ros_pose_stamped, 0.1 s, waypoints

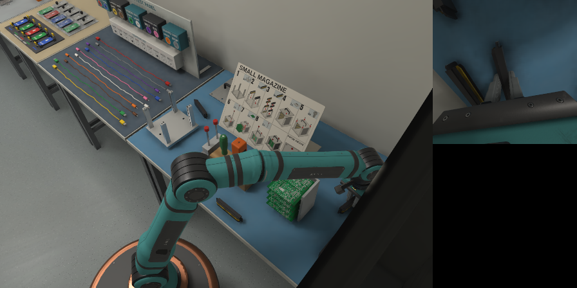R 655 -520 24, 0 0 -100, 28 96 0, 17. Base. Camera -100 -608 1142, 47 45 -76, 62 -78 -8
pose: {position: {x: 0.6551, y: -0.5205, z: 0.0237}, orientation: {x: 0.142, y: 0.990, z: -0.001, w: 0.000}}
gripper: {position: 0.0171}
base: {forward: 0.0000, left: 0.0000, turn_left: 0.000}

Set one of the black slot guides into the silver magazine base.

pose: {position: {x: 0.6549, y: -0.5208, z: 0.0858}, orientation: {x: 0.147, y: 0.989, z: 0.002, w: -0.001}}
gripper: {position: 0.0000}
base: {forward: -0.0006, left: 0.0001, turn_left: 0.000}
